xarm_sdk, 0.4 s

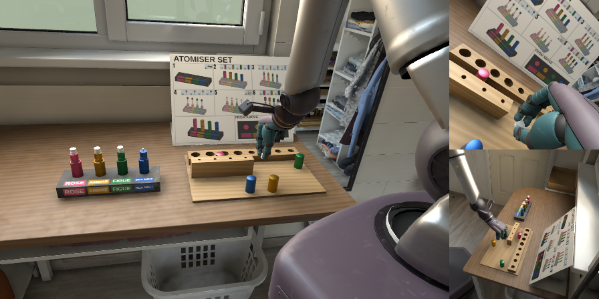R 527 -118 94, 5 -3 -100, 94 -35 6, 6, tips 15 37 125, 24 57 126, 6 58 126, -10 42 58, -22 40 53. Camera -31 339 479, 76 -45 -47, -48 -87 7
arm.set_servo_cartesian([527.2, -118.0, 94.4, 176.5, 0.6, 69.7])
arm.set_gripper_position(50)
arm.move_thumb(15.0, 36.7, 124.6)
arm.move_index(23.7, 57.1, 125.8)
arm.move_middle(6.2, 57.7, 125.7)
arm.move_ring(-10.4, 41.6, 58.4)
arm.move_little(-21.8, 40.4, 53.3)

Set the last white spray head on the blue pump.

arm.set_servo_cartesian([570.4, -21.7, 119.7, 176.6, 0.1, 78.3])
arm.set_gripper_position(0)
arm.move_thumb(15.3, 44.5, 122.3)
arm.move_index(22.8, 52.6, 124.0)
arm.move_middle(6.0, 54.4, 124.4)
arm.move_ring(-10.6, 41.8, 58.0)
arm.move_little(-21.3, 40.4, 53.8)
